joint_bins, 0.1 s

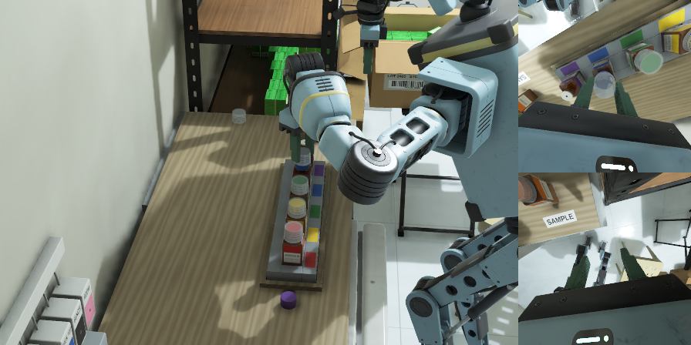R joints 139 15 -91 106 -69 89 -119, 398 -4 180, -1 0 -100, 50 -86 0, 56. L joints 118 95 -71 132 103 -104 -149, 317 426 149, -1 0 -100, 13 99 0, 37. Torso joints 386. Base. Camera -514 1706 1102, 50 -67 -55, -80 -59 -1

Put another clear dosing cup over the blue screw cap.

128 128 128 128 128 128 128 130 127 129 127 129 127 130 128 82 128 128 128 128
